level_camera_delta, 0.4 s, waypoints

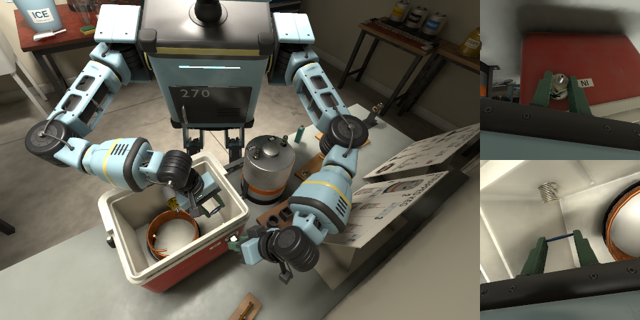R -41 638 349, 42 91 1, -79 37 -49, 42. L 29 641 246, -56 76 33, -77 -33 -55, 25. Base. Camera 1542, 4 76 65, 100 -6 0

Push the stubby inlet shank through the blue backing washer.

R500500501500500500490 L498498503500500501475 B500500500
